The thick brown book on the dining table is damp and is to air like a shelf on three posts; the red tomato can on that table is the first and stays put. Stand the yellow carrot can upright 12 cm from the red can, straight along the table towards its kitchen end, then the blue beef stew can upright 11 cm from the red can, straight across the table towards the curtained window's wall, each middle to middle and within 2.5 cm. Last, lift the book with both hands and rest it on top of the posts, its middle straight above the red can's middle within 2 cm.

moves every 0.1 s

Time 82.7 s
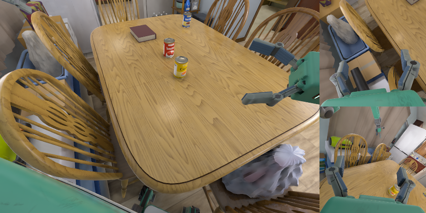C550 R544540309407507536533472590116e635484235 L358543405495579561600499509116e398468301 E520550

hold
hold
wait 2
L502497498
L503497498
hold
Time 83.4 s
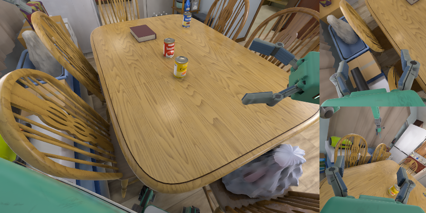C550 R544540309407507536533472590116e635484235 L358543405495579561600500509116e399468301 E520550

hold
hold
B496499503
B485496514
B471491527
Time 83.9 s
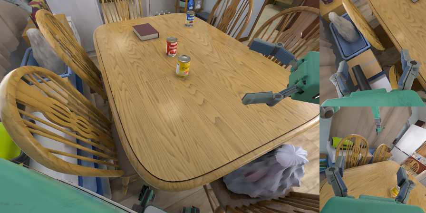C550 R544540309407507536533472590116e635484233 L359543404495579561600500509116e399468300 E520550

B458486539
B450483546
B448483548
B452484544
B461488536
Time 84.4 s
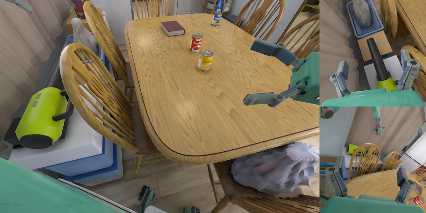C550 R545539309407507537533472590116e636484236 L359542405495578562600500509116e401467305 E520550

B475493524
B490497510
B494498501
B487495497
L500497497500499500500 B475491495
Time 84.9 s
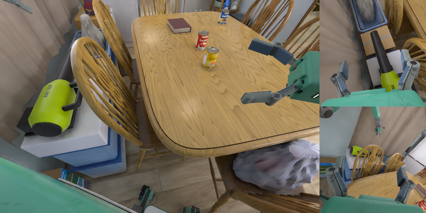C551 R544540309407508536533473590116e635484235 L359544405495579561600499509116e399468301 E520550

B465486493
B456483492
B449480491
L503497498 B443479489
B440478489
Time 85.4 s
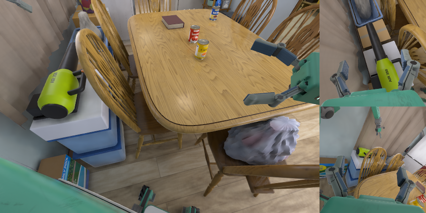C550 R545540309407507536533472590116e635484238 L359542404494579561600500510116e399467303 E520550

B438478489
B437478488
B438478488
B442478489
B447480491
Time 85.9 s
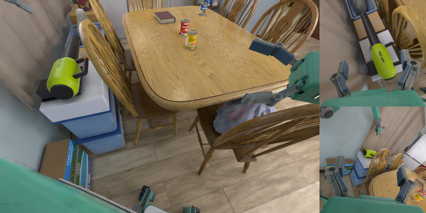C550 R544539309407507536533472590116e635484239 L359542405494579561600499510116e399468305 E520550

B453483492
B461486493
B470489494
B479492496
B489496498
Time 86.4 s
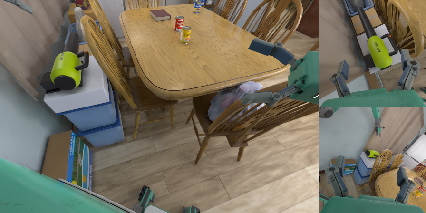C550 R544539309407507537533472590116e634484236 L358542405494579562600500510116e398468303 E520550

B498497499
B504494500
B508488500
B512481500
B515474500
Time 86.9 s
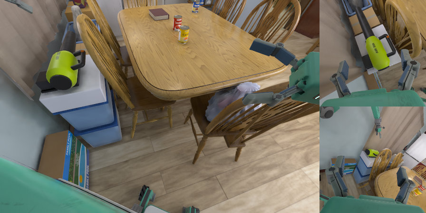C550 R545539309407508537533472590116e636484234 L360544405495579561600499510116e400468301 E520550

B518468500
B521463500
B524460500
B527456500
B530452500
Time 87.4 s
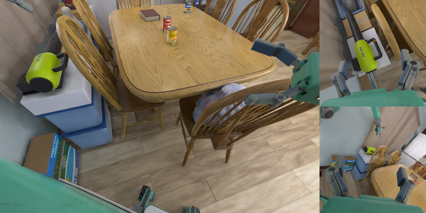C550 R545539309407507537533472590116e633484234 L360542405494579561600500510116e398467300 E520550

B532447500
B533444500
B534442500
B536440500
B537438500
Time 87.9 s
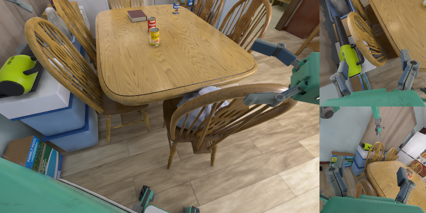C550 R545539309407507537533472590116e636484234 L360542405494579561600500510116e401467301 E520550

B537438500
B536438500
B536439500
B536440500
B535442500
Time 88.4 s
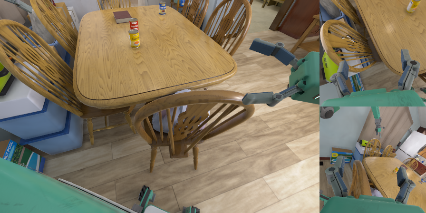C550 R544540309407507536533472590116e631484234 L359542405494579561600500510116e395468301 E520550

B533444500
B531448500
B529451499
B527455499
B524460500
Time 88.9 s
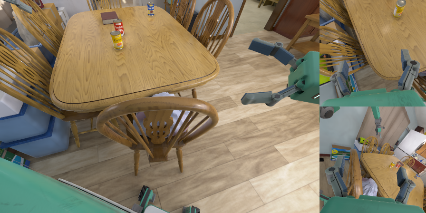C550 R544540309407507536533472590116e631484235 L358542405494579561600500510116e396468301 E520550

B521465500
B517471500
B514476500
B511482500
B507488500
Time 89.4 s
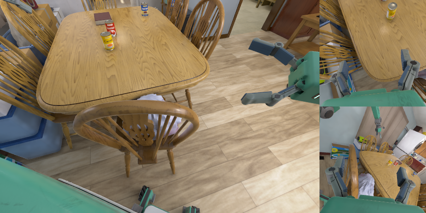C550 R544540309407507536533472590116e633484235 L358542405494579561600500510116e397468302 E520550

B503495500
B502497501
B503493502
B506486504
B510479507
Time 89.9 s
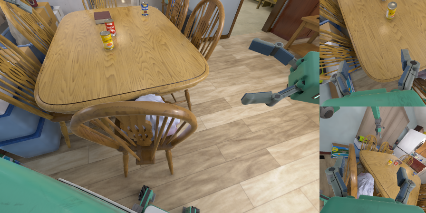C550 R544539309407508537533472590116e637484235 L359544405495579561600499510116e401468301 E520550

B514473509
B517467511
B520462512
B522457514
B525453516
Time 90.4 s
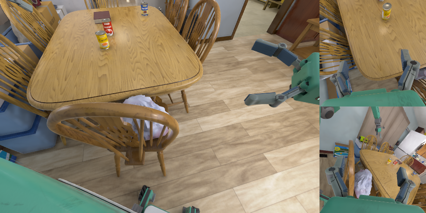C550 R545539309407507537533472590116e637484234 L360542404494579561600500510116e401467301 E520550

B527449517
B529446518
B531443519
B532440520
B533437521
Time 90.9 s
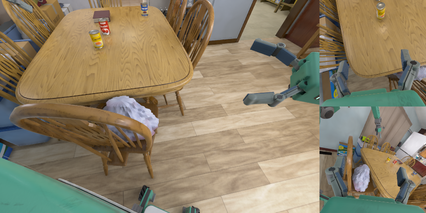C550 R545540309407507537533472590116e632484233 L359543405495579561600499510116e397467301 E520550

B534436521
B534436521
B533436521
B533437521
B533439520
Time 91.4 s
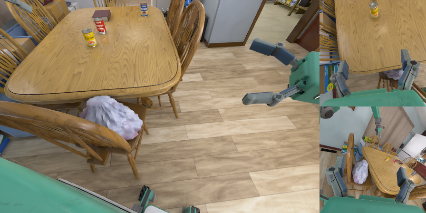C550 R544539309407507536533472590116e631484233 L359542405494579561600500510116e396468302 E520550

B532441519
B530444519
B528447518
B525451516
B523455514
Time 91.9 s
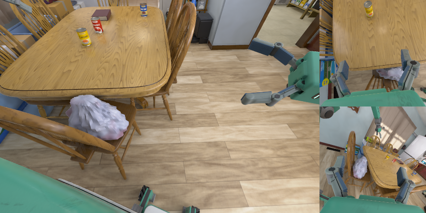C550 R544540309407507536533472590116e631484234 L358542405494579561600500510116e396468302 E520550

B521460513
B518465512
B515471510
B512477507
B509483505
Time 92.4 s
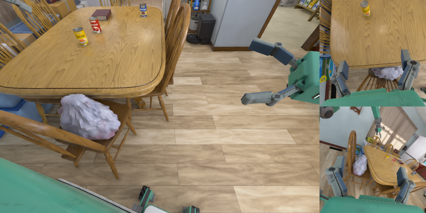C550 R544540309407507536533472590116e632484235 L358542405494579561600500510116e397468302 E520550

B505489504
hold
B502499500
B506498500
B511495502
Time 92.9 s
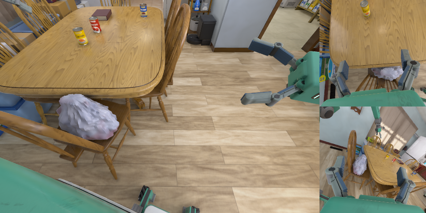C550 R544539309407507536533472590116e635484235 L358543405495579561600499510116e399468302 E520550

B515493503
B519491503
B524489503
B528487504
B532486505
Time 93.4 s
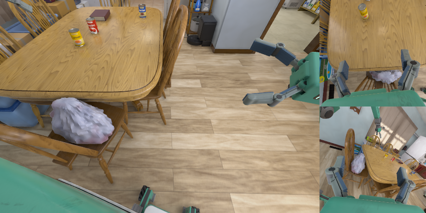C550 R545539309407507537533472590116e636484235 L359542405494579561600500510116e400468302 E520550

B535485506
B539483506
B543481506
B546480507
B549478508
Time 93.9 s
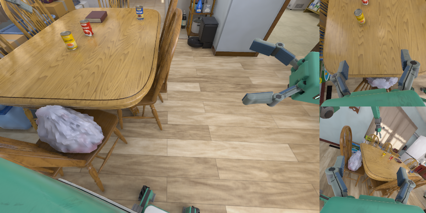C550 R544540309407507537533472590116e636484235 L359543405495579561600499510116e400468301 E520550

B552477508
B555476508
B557474509
B560473509
B562473509
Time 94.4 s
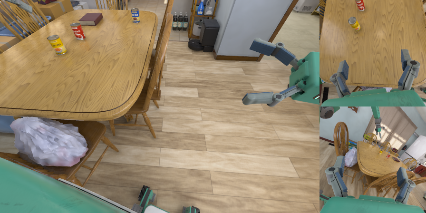C550 R544539309407507537533472590116e633484232 L359543405495579561600499510116e397468299 E520550

B564472510
B565471510
B566471510
B567471510
B568470511
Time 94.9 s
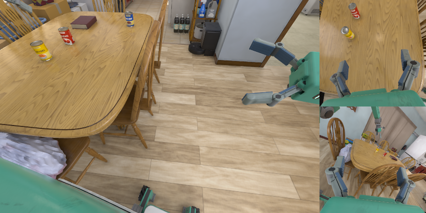C550 R544540309407507536533472590116e635484235 L359542405494579561600500510116e399468301 E520550

B569469511
B569469511
B569470510
B568470510
B567470510
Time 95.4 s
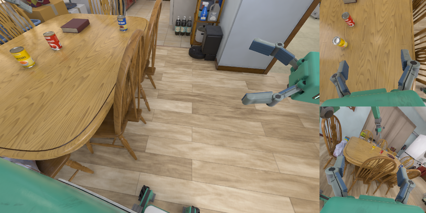C550 R544540309407507536533472590116e632484231 L359543405494579561600500510116e397468299 E520550

B566471510
B566472510
B564472510
B562472510
B560473509
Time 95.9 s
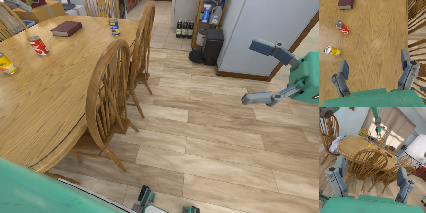C550 R544540309407507536533472590116e632484232 L358543405494579561600500510116e397468299 E520550

B558475509
B555476509
B552477508
B549478507
B546479507
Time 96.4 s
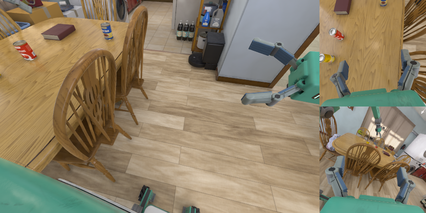C550 R544540309407507536533472590116e633484233 L358543405494579561600500510116e397468300 E520550

B543481507
B540482506
B536484505
B532486505
B527488504
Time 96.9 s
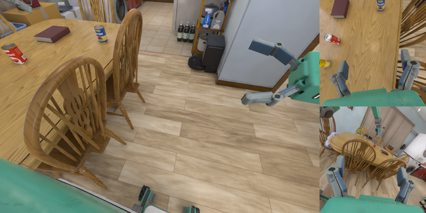C550 R544540309407507536533472590116e633484233 L358542405494579561600500510116e397468300 E520550

B523489504
B519491503
B516493502
B511495502
B507497501
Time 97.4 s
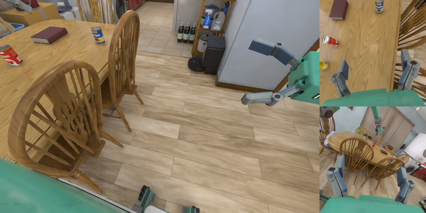C550 R544540309407507536533472590116e634484234 L358543405494579561600500510116e398468301 E520550

hold
B504501500
B510502501
B517503501
B524504501
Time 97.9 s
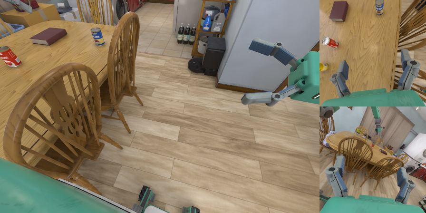C550 R544539309407507537533472590116e635484234 L358543405495579561600499510116e399468301 E520550

B531504502
B538505502
B543506502
B548508502
B553508503
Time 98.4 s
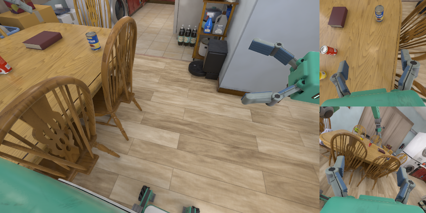C550 R544540309407507537533472590116e634484233 L358542405494579561600500510116e398468299 E520550

B558509503
B562509503
B565510504
B568510504
B570511503
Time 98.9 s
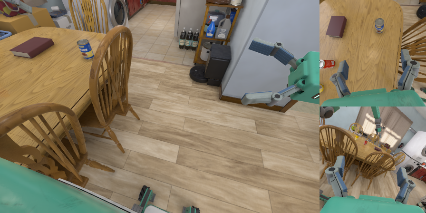C550 R544540309407507537533472590116e634484231 L358543405495579561600499510116e398468298 E520550

B571511503
B571511504
B572511504
B571511504
B569510504
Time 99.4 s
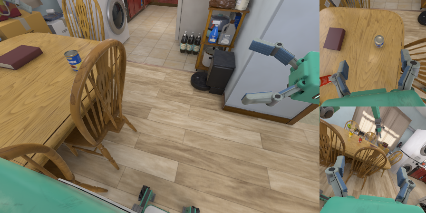C550 R544540309407507536533472590116e634484231 L359543405494579561600500510116e398468298 E520550

B567510503
B565510503
B561509503
B557508503
B553508503
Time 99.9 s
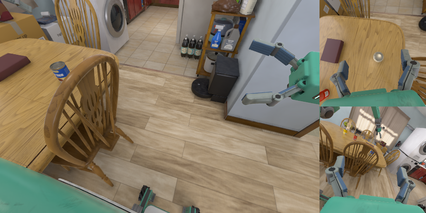C550 R544540309407507536533472590116e634484231 L359543405494579561600500510116e399468298 E520550

B548508503
B542507502
B536505502
B530504501
B524503501
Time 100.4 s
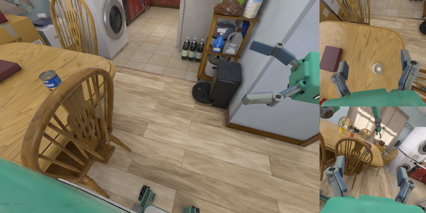C550 R544540309407507536533472590116e635484233 L359543404494579561600500510116e399468299 E520550

B517502501
B510501501
hold
hold
hold
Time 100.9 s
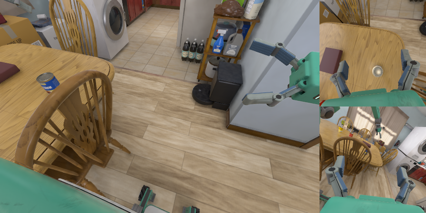C550 R544539309407507536533472590116e635484235 L359542404494579561600500510116e399468301 E520550

hold
hold
B500502500
B500509501
B501522503
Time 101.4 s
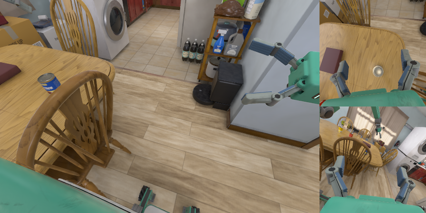C550 R544540309407507536533472590116e634484235 L358542405494579561600500510116e398468302 E520550

B501537504
B501549505
B501557506
B501561506
B501561506
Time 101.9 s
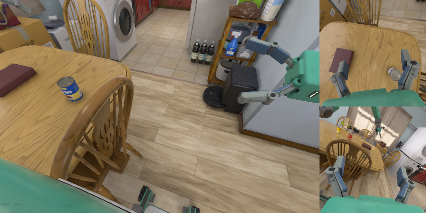C550 R542540310407507536533472590116e632483237 L356543405494579561600499510116e396469303 E520550

B501557506
B500550506
B500540505
B500527504
B501514502
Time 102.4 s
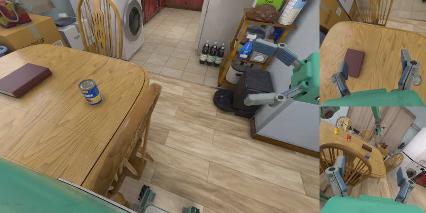C550 R546539308407508537533472590116e639484233 L360544404495579561600499509116e404467300 E520550

hold
hold
hold
hold
hold
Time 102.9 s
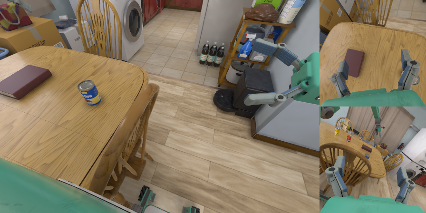C550 R545540309407507537533472590116e635484235 L359541405494579561600500510116e400467301 E520550

hold
hold
hold
hold
R502499498 L501497497 B500500500
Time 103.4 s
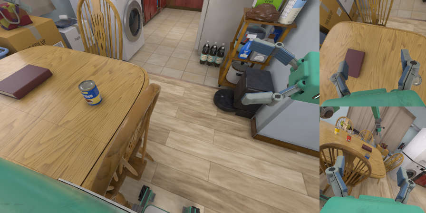C550 R544540309407507536533472590116e635484235 L359543405495579561600499510116e399468301 E520550

L496498495500499500500
L489499492500498500500
L479500486500495500500
L469500480499493500500
L461501476499492500500
